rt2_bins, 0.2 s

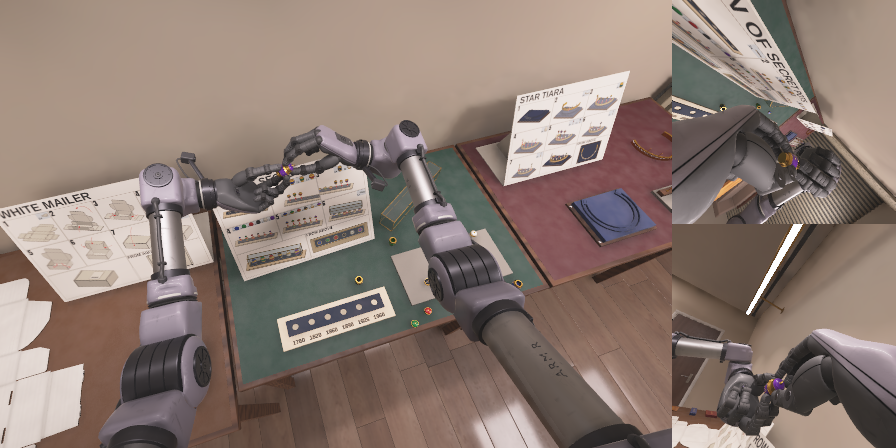R 661 -59 378, 3 94 -35, 29 33 90, 13, tips 14 31 125, 22 61 126, 5 58 126, -11 41 62, -27 38 56. L 660 -30 367, -2 -92 38, -7 38 92, 15, tips 15 -32 123, 22 -63 125, 5 -62 125, -11 -41 61, -27 -38 56. Base. Head -17 60. Camera 223 -20 877, 47 -15 -87, -30 -96 0

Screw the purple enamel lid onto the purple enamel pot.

0 128 128 128 127 145 119 255 128 127 128 128 129 128 128 127 127 128 128 129 128 128 129 128 128 128 127 116 133 254 128 132 130 129 126 128 128 126 128 128 128 127 128 128 127 128 128 128 128 128
